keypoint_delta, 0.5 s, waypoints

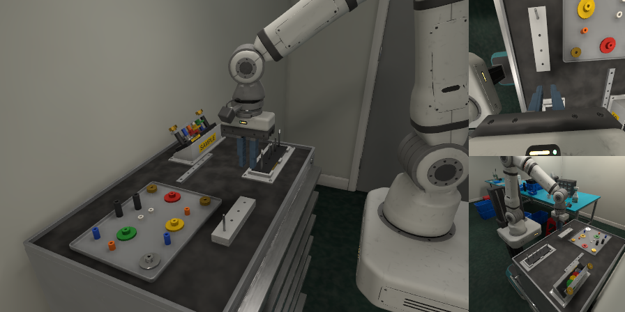R 23 349 652, 0 100 1, -91 0 42, 15. Base. Camera 457, -1 46 89, 100 2 0

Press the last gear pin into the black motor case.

R446527362500499499500499499 B500500500
